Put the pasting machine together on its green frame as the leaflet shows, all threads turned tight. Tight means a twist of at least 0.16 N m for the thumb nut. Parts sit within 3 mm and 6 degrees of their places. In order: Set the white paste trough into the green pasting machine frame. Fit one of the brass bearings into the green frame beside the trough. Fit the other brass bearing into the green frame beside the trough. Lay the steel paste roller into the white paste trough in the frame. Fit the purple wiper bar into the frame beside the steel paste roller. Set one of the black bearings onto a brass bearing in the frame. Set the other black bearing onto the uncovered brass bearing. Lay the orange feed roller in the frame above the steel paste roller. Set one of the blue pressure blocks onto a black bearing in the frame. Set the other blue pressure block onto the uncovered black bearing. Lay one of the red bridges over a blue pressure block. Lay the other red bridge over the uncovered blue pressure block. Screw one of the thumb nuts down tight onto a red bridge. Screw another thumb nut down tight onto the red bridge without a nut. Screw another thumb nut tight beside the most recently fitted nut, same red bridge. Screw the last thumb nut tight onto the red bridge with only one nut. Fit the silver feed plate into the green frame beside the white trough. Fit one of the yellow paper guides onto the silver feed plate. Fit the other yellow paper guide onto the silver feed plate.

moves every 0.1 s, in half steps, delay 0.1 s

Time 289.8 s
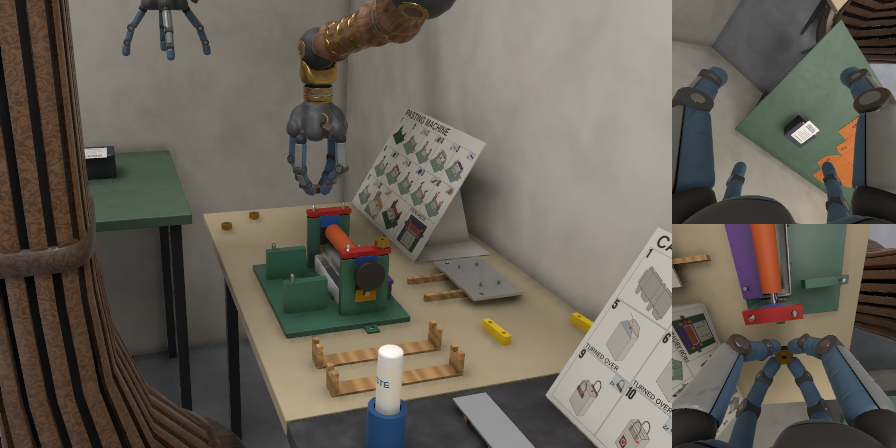C521 R495610588500600501414500552021t500480678i520500678m500521679r480500679e532504497 L383559732500600500531500405195t500610679i610500679m500390679r390500679e475470691

R546484468500474500500
R534496475500480500500
R524510482499488498500
R516524488499492498500
R509528492i489500495r512500494
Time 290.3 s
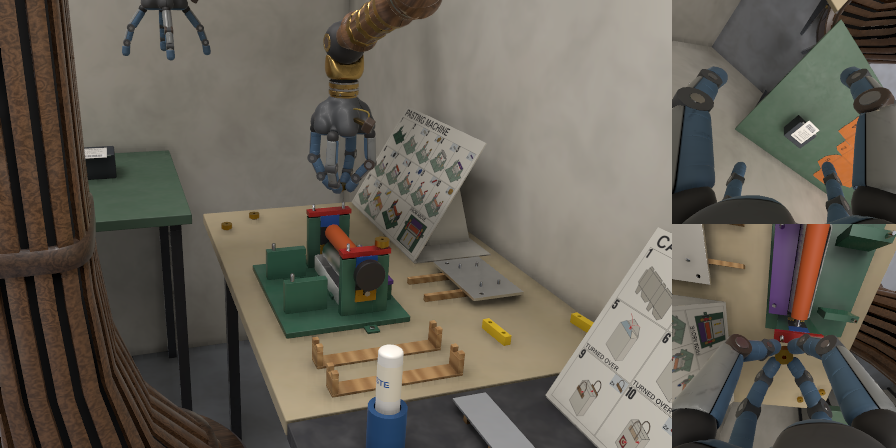C521 R506607581500600501405499532021t500480678i520500678m500521679r479500679e533494489 L383559732500600500531500405195t500610679i610500679m500390679r390500679e475470691

R502514496500498500500
R497502497
R497498497
hold
R499500498
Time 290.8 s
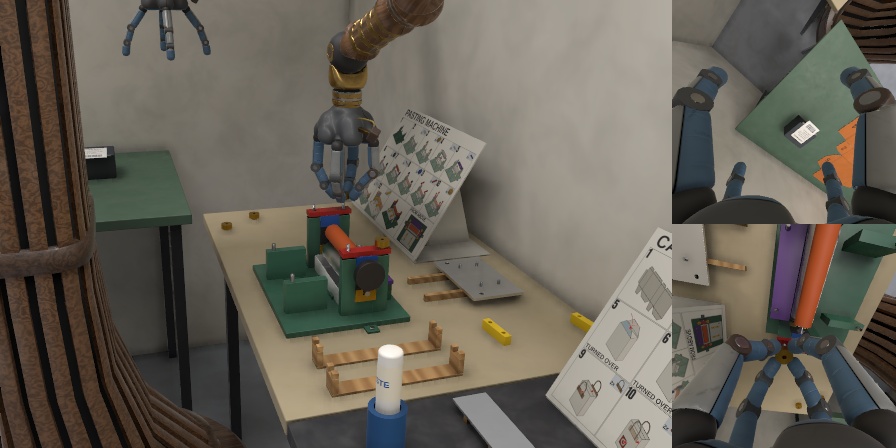C521 R508612580500600500404500529021t500480678i521500679m500521679r480500679e533496489 L383560732500600500531500405195t500610679i610500679m500390679r390500679e475470691

R499504498
R497508497
R497508497
R499508498
R499508498
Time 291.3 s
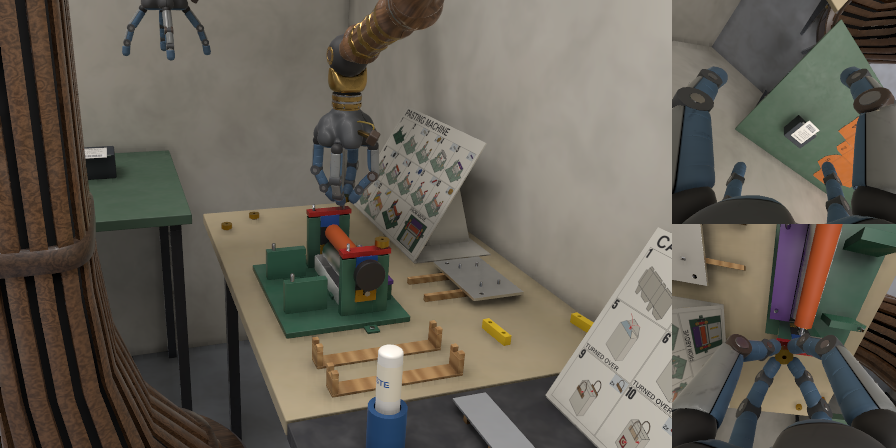C521 R508613580500600500404500529021t500480678i521500679m500521679r480500679e532497489 L383560732500600500531500405195t500610679i610500679m500390679r390500679e475470691

R497508497
R497508497
R500506497
hold
R499498498
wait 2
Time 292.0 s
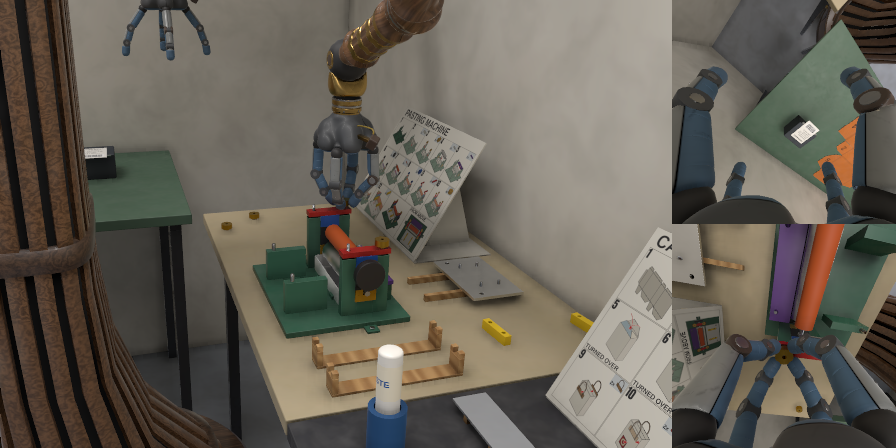C521 R508615580500600500404500529021t500480678i521500679m500521678r480500678e532499489 L383560732500600500531500405195t500610679i610500679m500390679r390500679e475470691

hold
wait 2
R499500498500542500500
R499500498500586500500
R499500498500600500500
R497500497500602500500i488502494e475560474
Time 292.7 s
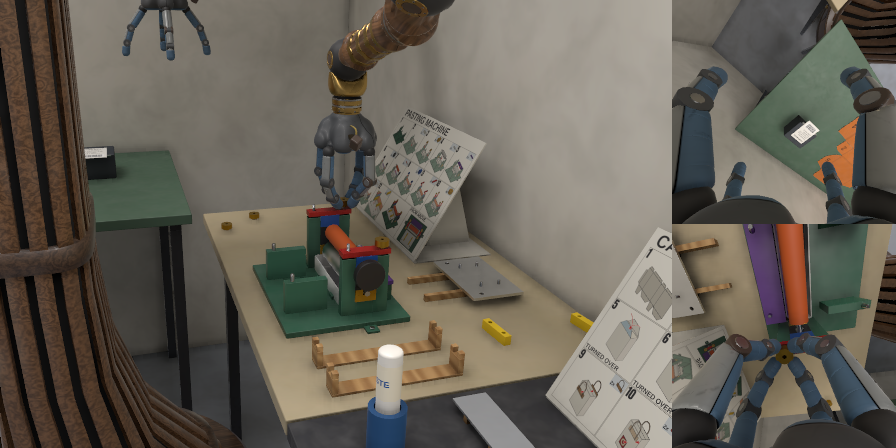C521 R508615580500600500424500566021t500480678i521499679m501521678r480501678e530504486 L383560732500600500531500405195t500610679i610500679m500390679r390500679e475470691

R499500498502604499500
R499500498500606500500
R499500498500606500500e464566481
R499500498500606500500
R499498498500606500500
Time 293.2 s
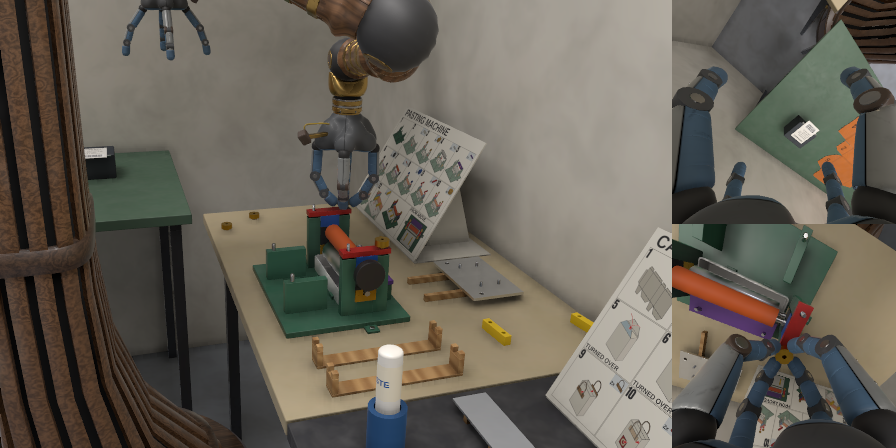C521 R508615580499600500515500599021t500480678i521499679m501521678r480500678e521522479 L383559732500600500531500405195t500610679i610500679m500390679r390500679e475470691

R499500498499606498500e455570489
R499500498500606497500
R499498498500604497500r511498495
R499500498500604500500e442570501
R499500498500606500500
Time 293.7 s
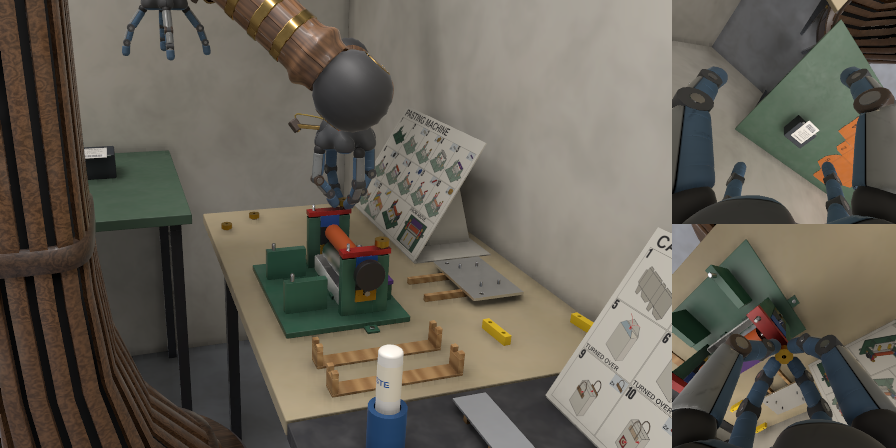C521 R507615580500600500588500547021t500480678i521499679m500521678r480500679e507542475 L383559732500600500531500405195t500610679i610500679m500390679r390500679e475470691

R500500497499606498500e435570511
R500500497499606498500
R499500498500606497500e429566522
R499500498500606497500
R500500497499604498500e423560533
